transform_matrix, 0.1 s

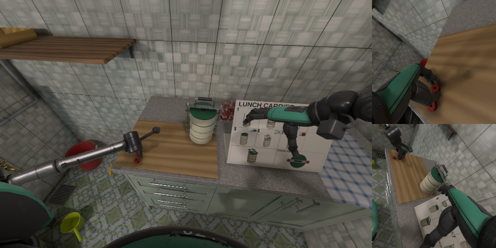R 376 -198 1182, 0 0 -100, 73 68 0, 96, tips 15 -33 109, 21 126 110, 3 127 111, -13 127 108, -30 122 87. L 423 299 933, 1 -2 -100, -67 -74 1, 17, tips 15 -30 124, 24 -60 125, 7 -63 125, -10 -41 57, -21 -41 52. Base. Head 8 45. Camera 81 12 1507, 70 10 -71, 14 -99 0
right matrix: -0.681 0.732 0.002 0.376 0.732 0.681 -0.003 -0.198 -0.004 0.000 -1.000 1.182; gripper: 0.096; thumb: 0.015 -0.033 0.109; index: 0.021 0.126 0.110; middle: 0.003 0.127 0.111; ring: -0.013 0.127 0.108; little: -0.030 0.122 0.087
left matrix: 0.745 -0.667 0.009 0.423 -0.667 -0.745 -0.019 0.299 0.019 0.008 -1.000 0.933; gripper: 0.017; thumb: 0.015 -0.030 0.124; index: 0.024 -0.060 0.125; middle: 0.007 -0.063 0.125; ring: -0.010 -0.041 0.057; little: -0.021 -0.041 0.052
base: 0.000 0.000 0.000
head: 0.142 0.784

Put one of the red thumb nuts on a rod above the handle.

right matrix: -0.681 0.732 0.002 0.376 0.732 0.681 -0.003 -0.198 -0.003 0.000 -1.000 1.182; thumb: 0.015 -0.033 0.110; index: 0.021 0.127 0.110; middle: 0.004 0.127 0.111; little: -0.030 0.123 0.087
left matrix: 0.745 -0.667 0.008 0.423 -0.667 -0.745 -0.021 0.299 0.020 0.010 -1.000 0.933; gripper: 0.002; thumb: 0.016 -0.043 0.120; index: 0.023 -0.055 0.123; middle: 0.006 -0.056 0.122; ring: -0.011 -0.041 0.057
